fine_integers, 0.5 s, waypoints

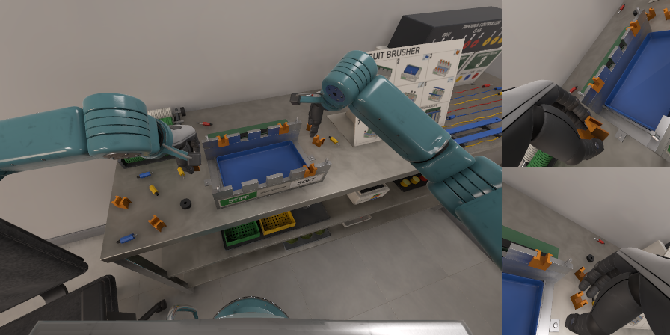R 584 -180 993, 0 0 -100, 98 -21 0, 36, tips 15 21 124, 21 72 125, 4 72 125. L 434 141 1005, 0 -1 -100, -100 7 0, 16, tips 16 -31 124, 21 -63 125, 5 -62 126. Base. Head 0 52. Camera 143 0 1359, 62 0 -78, 0 -100 0
58414,-17983,99289,-24464,-19697,-38,3587,1491,2131,12448,2111,7235,12538,407,7202,12546,43450,14078,100525,21380,-22983,89,1605,1575,-3128,12416,2105,-6287,12472,462,-6177,12579,0,0,0,-15,9009

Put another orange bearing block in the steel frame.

58387,-18007,99261,-24459,-19695,-45,3602,1505,2104,12450,2120,7184,12556,411,7169,12566,40277,4080,102311,24940,-19095,1,149,1673,-4834,11896,2051,-5243,12127,485,-5437,12276,-2,2,0,-18,9008
